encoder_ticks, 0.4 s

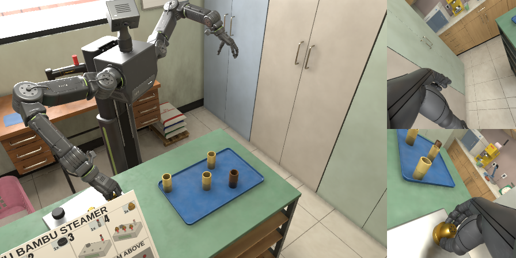R joints 49 116 -77 106 126 -29 -39, 340 -543 101, 0 0 -100, 98 18 1, 23, tips 12 20 104, 20 55 105, 3 56 105, -9 35 47, -18 35 43. L joints 26 118 -15 122 103 -55 27, 413 390 295, 0 0 -100, -100 0 0, 81, tips 13 10 103, 18 -89 104, 3 -90 105, -11 -90 102, -24 -88 86. Torso joints 732. Base. Camera 915 -991 929, -36 70 -62, 89 45 -2
2610,3363,1175,3253,3480,1712,1607,23,12,20,104,20,55,105,3,56,105,-9,35,47,-18,35,43,2349,3386,1880,3434,3215,1427,2352,81,13,10,103,18,-89,104,3,-90,105,-11,-90,102,-24,-88,86,732,0,0,2048

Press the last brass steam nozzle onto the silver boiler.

2606,3376,1199,3261,3475,1694,1623,56,13,7,104,20,75,105,5,76,105,-9,34,53,-18,33,48,2350,3386,1879,3434,3215,1427,2352,81,13,10,103,18,-89,104,3,-90,105,-11,-90,102,-24,-88,86,732,0,0,2048
